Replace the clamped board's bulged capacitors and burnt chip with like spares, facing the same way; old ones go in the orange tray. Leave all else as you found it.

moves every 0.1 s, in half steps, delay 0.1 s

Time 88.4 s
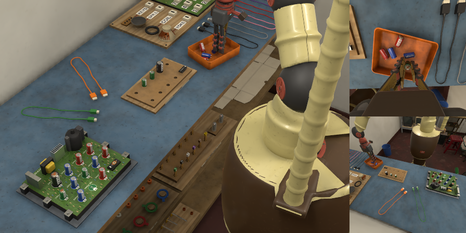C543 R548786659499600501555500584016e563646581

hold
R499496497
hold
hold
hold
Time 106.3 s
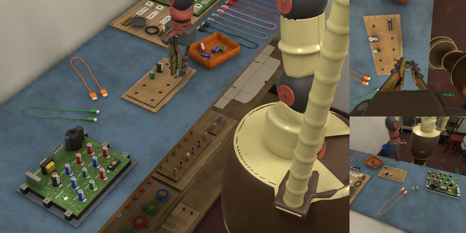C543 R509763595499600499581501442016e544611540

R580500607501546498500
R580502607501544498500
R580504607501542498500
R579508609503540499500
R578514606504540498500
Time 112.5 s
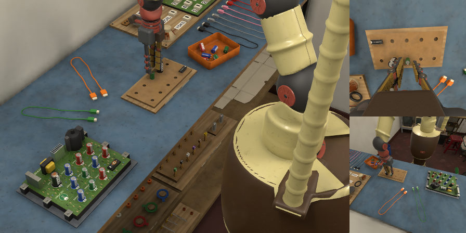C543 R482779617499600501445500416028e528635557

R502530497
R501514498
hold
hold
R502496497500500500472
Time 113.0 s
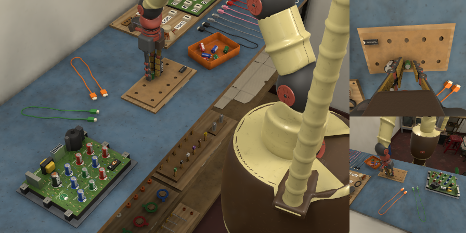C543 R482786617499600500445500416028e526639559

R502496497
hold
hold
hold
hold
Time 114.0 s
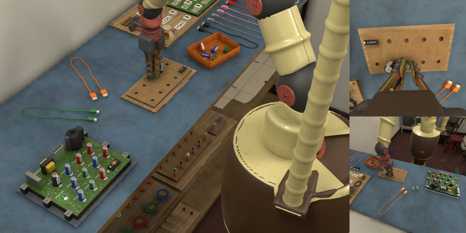C543 R483786617499600500445500416016e526639559

hold
R501480498
R499460497
R499428497
R500410490500498500500
R490406472500492500500
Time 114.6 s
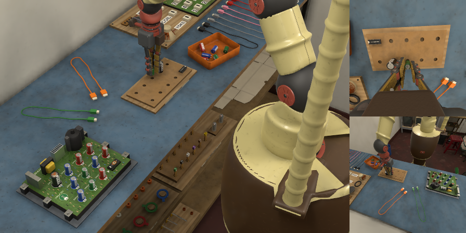C543 R482779617499600501445500416016e528635557

R478422447499482497500
R463452415499464497500
R453476391498446499500
R449492379500434500500
R448492380499428502500
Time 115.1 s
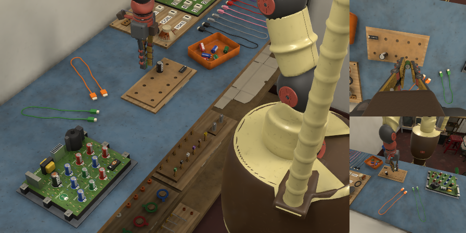C543 R476764601500600501467501406016e528622544

R453494384497426501500
R456494390497426501500
R457496396498424499500
R456494400500424500500
R460494403497426501500
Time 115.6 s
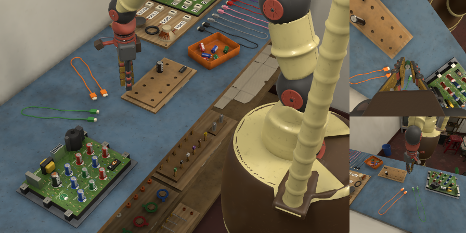C543 R463763572500600501531501405016e522617528

R461494404497426501500
R462494407497424501500
R462496407499424502500
R461494408499426502500
R461494408498426499500
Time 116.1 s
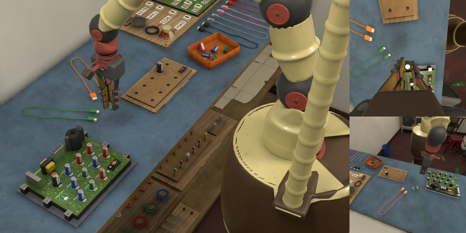C543 R452762547500600501584501446016e517615516

R459494407498426499500
R458496404497424501500
R460494403497424501500
R458494402499426502500
R456494398499426502500
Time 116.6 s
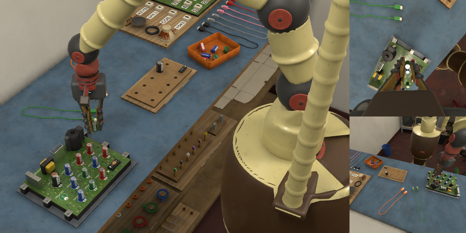C543 R442762522500600501599500510016e512615503

R453494391497426501500
R452492385498428499500
R450496384498430499500
R455500392499440502500
R461510408499454502500
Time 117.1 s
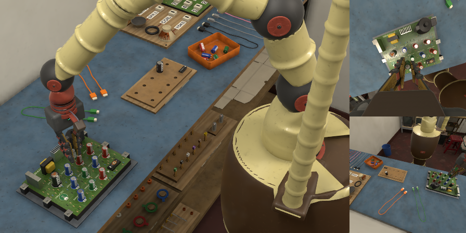C543 R429761493500600502573499569016e506619489

R475536437497472501500
R486560464497488501500
R496568488
R500558500
R505546503
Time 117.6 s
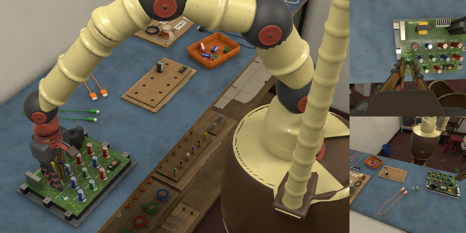C543 R422772477500600501554499584016e497628481

R503534502
R502518501
hold
hold
hold
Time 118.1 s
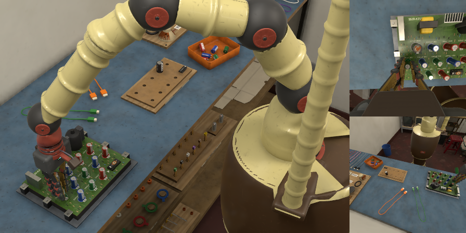C543 R422780477499600501555500584016e494633481

R504496501
hold
R505496503
R505496503
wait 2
R503498499
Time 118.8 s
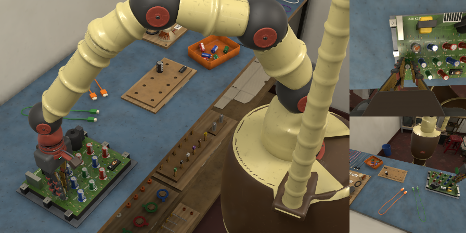C543 R423780478499600501555500583016e495633481

R503502499
R503504499
R503504502
R503502502
R503502502
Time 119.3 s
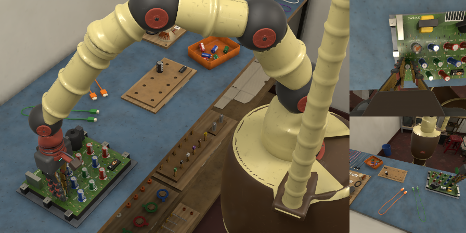C543 R423781478499600501555500583016e494633481

R503502499
R503502499
hold
hold
hold
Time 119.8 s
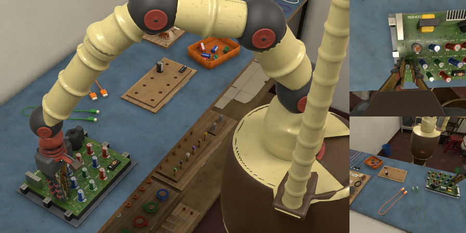C543 R423783477499600501555500583016e494634481

R503504502
R504512501
R506514502
R506520502
hold
hold
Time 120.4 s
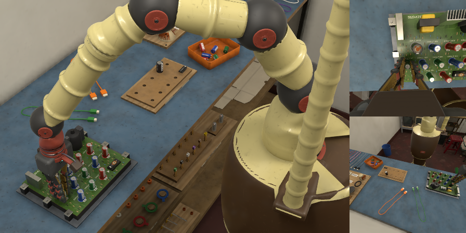C543 R423783478499600501555500583016e493635481

R506506502
R504498501500500500512
R504494501
Re486500500
hold
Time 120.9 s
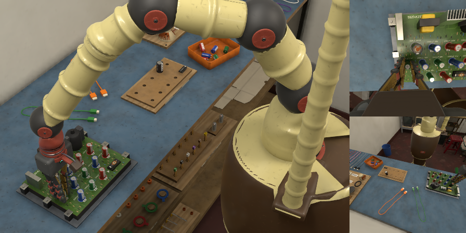C543 R423783478499600500555500583016e493635481

hold
hold
hold
hold
R502494501
R502478501
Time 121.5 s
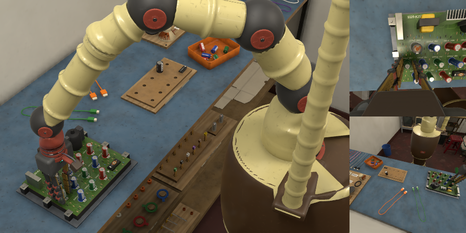C543 R423783478499600501555500583028e493634481

R502458501
R501436503500500500500
R501426506500498500507
R493436517500490500500
R488458528499480497500
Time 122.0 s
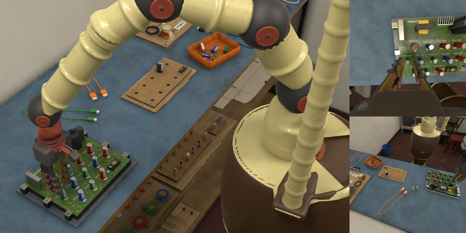C543 R423772478499600501555500584028e498627482

R483482532499470497500
R483494532500466500500
R485498533500464500500
R486502532500464500500
R489522527500474500500
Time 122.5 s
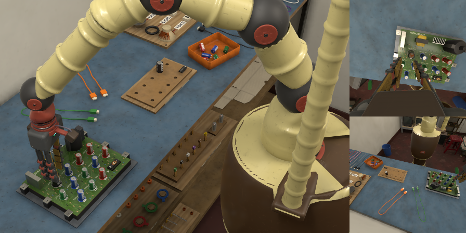C543 R418767486500600500532500595035e497626486

R491544520502486501500
R497554512
R501554503
R503542499
R504532501
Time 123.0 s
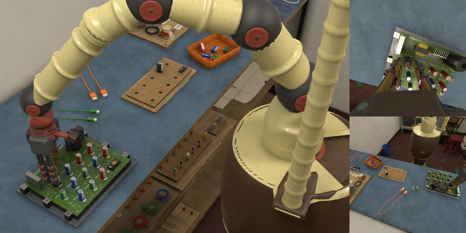C543 R416778490500600501520499598035e492634488

R503514502499500502500
R503504502
hold
R503496499500500500465
hold
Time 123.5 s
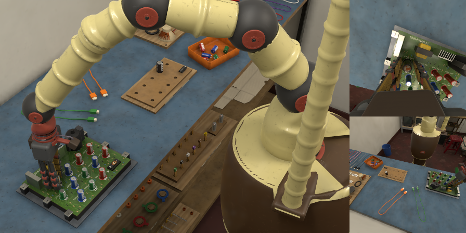C543 R416783490499600500520500598035e490637488

hold
hold
hold
hold
hold
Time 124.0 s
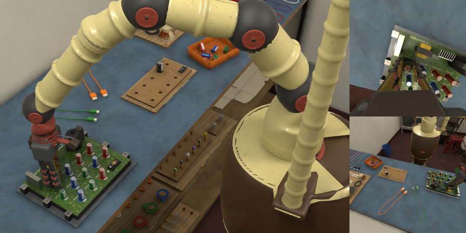C543 R416783490500600500519500598024e490637488

hold
hold
hold
R502484501
R502468501
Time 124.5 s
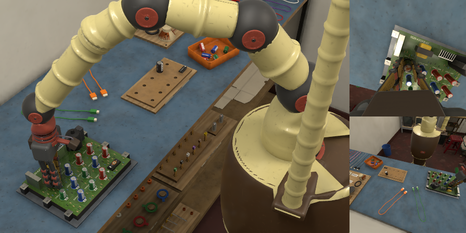C543 R416783490500600500519500598023e490637488

R502438501
R506420502
R509408511
R519414525
R541442554
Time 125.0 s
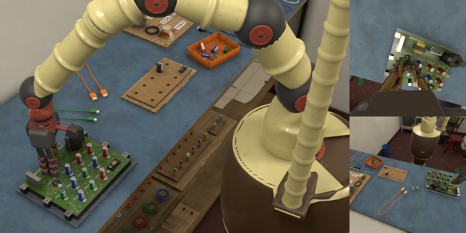C543 R417768491499600501520500598023e496628488

R561470582
R577492600
R580496610
R585500610
R585500610
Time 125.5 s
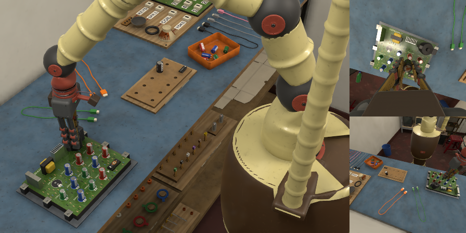C543 R431761511499600500520500598023e507618499

R585500610
R584500612
R584500612
R585502610
R584500612
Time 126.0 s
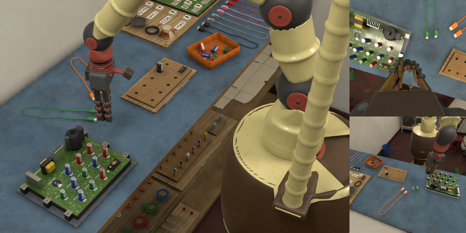C543 R452762540499600500520500598023e517613513

R584500612
R584500612
R583500614
R583500614
R582500611
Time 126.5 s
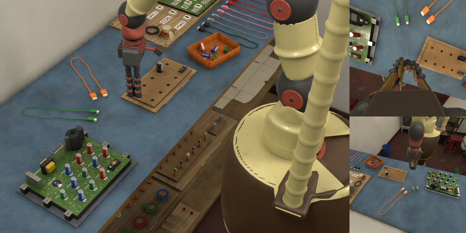C543 R473762569499600500520500598023e528613528

R582500611
R582500611
R582502611500500500500
R581500613
R582502611
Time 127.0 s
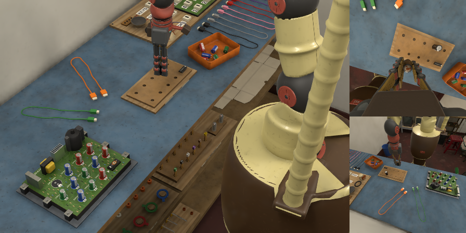C543 R494763598499600499520501598023e538615543

R582504611
R582510611
R580514610
R579520609
R576524605
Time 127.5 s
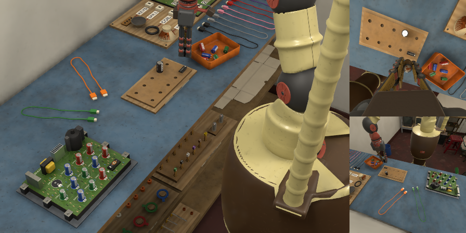C543 R515766627499600499520501598023e548623559

R568526592
R555526576
R541518554
R527512535
R512504515
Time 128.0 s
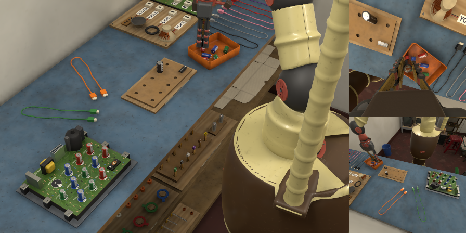C543 R531773650499600499520501598023e555635573

R504498505503500499500
hold
hold
hold
hold
R498496496
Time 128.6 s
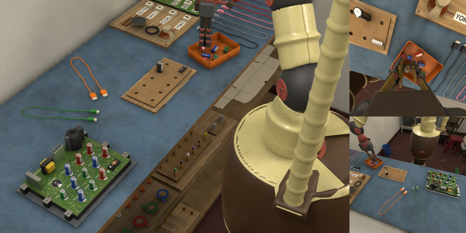C543 R533774652499600500520500598023e556637574

R497496493
hold
hold
hold
R518498510
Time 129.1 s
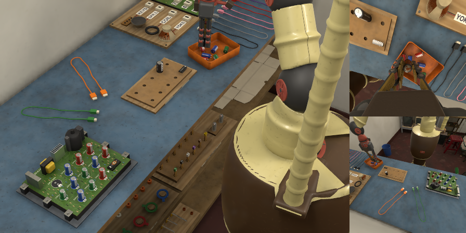C543 R532774652499600500520500598023e555636574

R536502522
R559506538
R572510546
R564526541
R544544527
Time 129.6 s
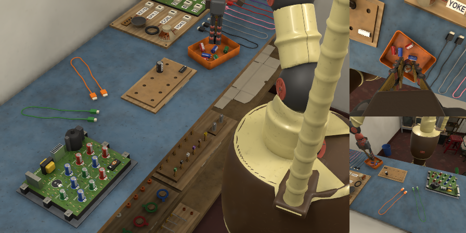C543 R545776660499600500520500598023e561641578

R520548509
R506536502503500499512
R499518497
hold
hold
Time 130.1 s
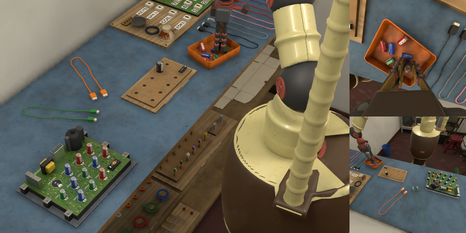C543 R548786663499600500520500598023e564649583

hold
hold
hold
hold
hold
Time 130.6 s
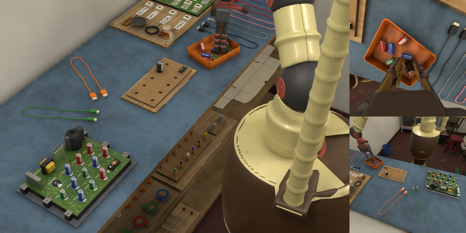C543 R549786663499600500520500598035e563649583

hold
hold
R501478496
R501458496
R493436493
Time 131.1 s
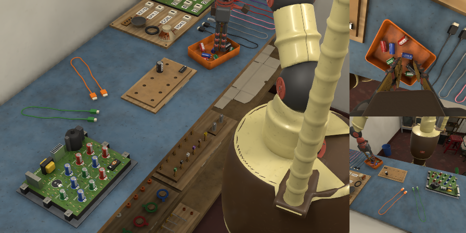C543 R549784663499600501520500598035e564648582

R483432486
R457448474
R434474458
R416492446
R410496444
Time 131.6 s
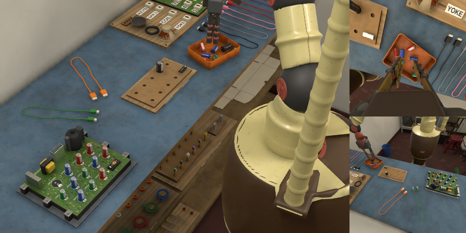C543 R538773657499600501520499598035e560638576

R408498443
R408500443
R409500441
R408498443
R409500441
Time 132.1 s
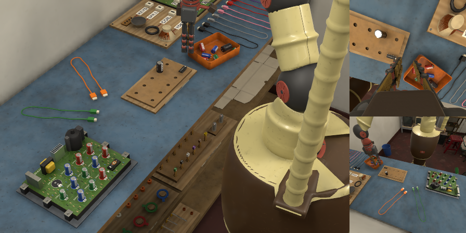C543 R512774641500600501520499598035e544634568

R408498443500500500500
R417498448
R426498455
R449498465
R468498476
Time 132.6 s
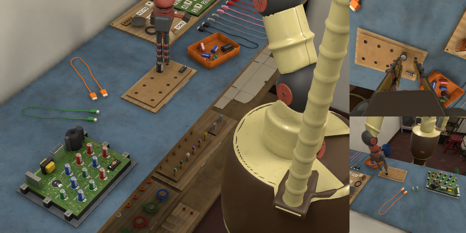C543 R492774629500600501520499598035e535634562

R485496487
hold
hold
hold
R500510500
R500526500
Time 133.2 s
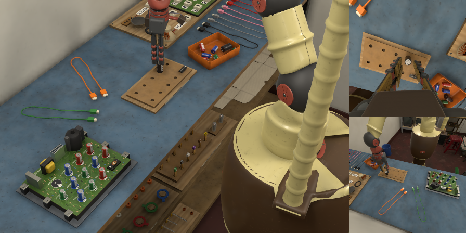C543 R489774627500600501520499598035e532634561

R500540500
R501544498
R502540497
R502528497
R501512498
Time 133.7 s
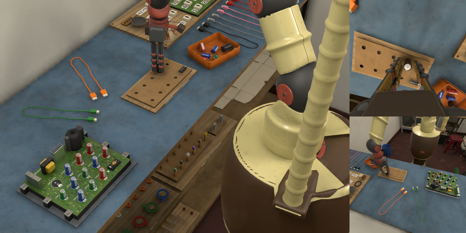C543 R489784628500600500520500598035e530641564

hold
hold
R499496497500500500465
hold
hold
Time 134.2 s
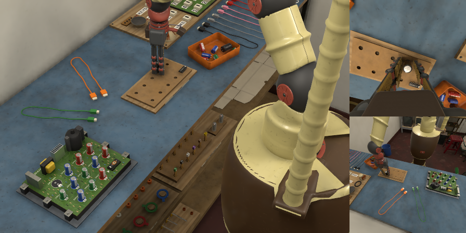C543 R489786628500600500520500598035e530642565

hold
hold
hold
Re494500508
hold
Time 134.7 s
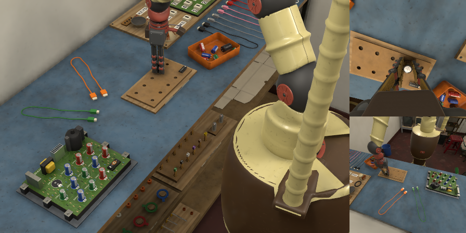C543 R489786628500600500520500598024e530642565

hold
hold
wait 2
R501480498
R501460498
R499430497
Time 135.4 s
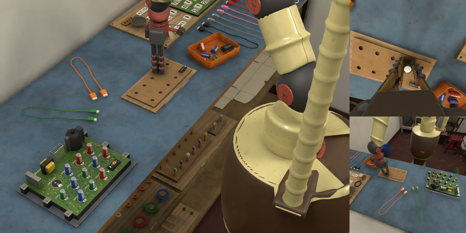C543 R489786628500600500520500598023e530641565

R500410490
R488406475
R476422450
R457452420
R446476398
